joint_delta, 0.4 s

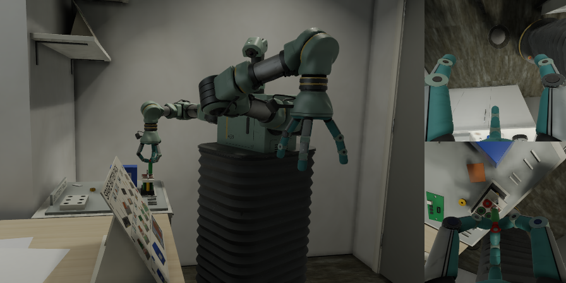R joints 101 104 -101 136 -128 112 9, 236 -458 147, 0 0 -100, -97 24 0, 13, tips 0 -14 132, 13 7 131, -13 7 132. L joints 99 1 66 106 18 142 102, 330 500 334, 0 0 -100, 0 -100 0, 142, tips 0 82 147, 71 -41 147, -71 -41 147. Torso joints 321. Base. Camera 971 996 470, -59 -79 -13, -80 60 3

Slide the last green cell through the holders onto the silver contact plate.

R497501491500499489510487t500509494i487493490m514492489 L500500500501500499499500 B500500500
